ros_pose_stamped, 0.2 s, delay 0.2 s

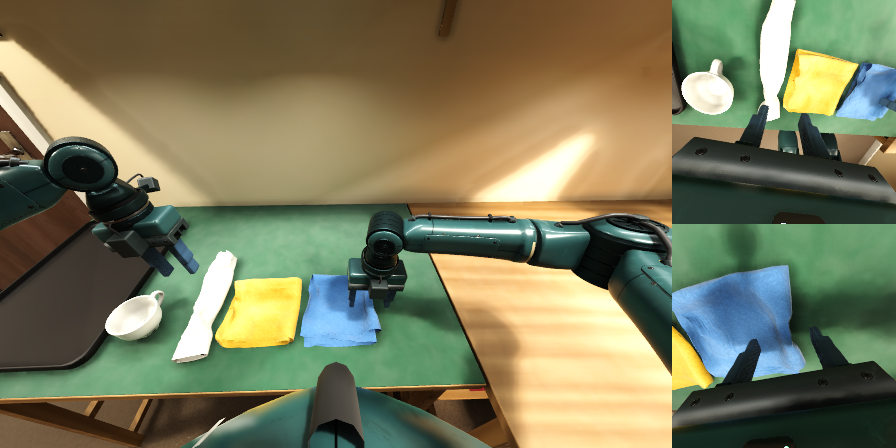R 406 -76 837, 0 4 -100, 0 -100 -4, 70. L 392 293 973, 0 -16 -99, -1 -99 16, 43. Base. Head 0 40. Camera 114 0 1311, 77 0 -64, 0 -100 0
right_pose: {position: {x: 0.4059, y: -0.0759, z: 0.8370}, orientation: {x: -1.000, y: 0.000, z: 0.001, w: 0.021}}
right_gripper: {position: 0.0697}
left_pose: {position: {x: 0.3916, y: 0.2928, z: 0.9732}, orientation: {x: 0.997, y: -0.003, z: -0.002, w: 0.082}}
left_gripper: {position: 0.0427}
base: {forward: 0.0000, left: 0.0000, turn_left: 0.000}
head: {pan: 0.000, tilt: 0.697}

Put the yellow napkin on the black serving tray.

right_pose: {position: {x: 0.4046, y: -0.0746, z: 0.8393}, orientation: {x: -1.000, y: 0.000, z: 0.001, w: 0.017}}
left_pose: {position: {x: 0.3917, y: 0.2930, z: 0.9731}, orientation: {x: 0.997, y: -0.003, z: -0.002, w: 0.082}}
base: {forward: 0.0000, left: -0.0001, turn_left: 0.000}
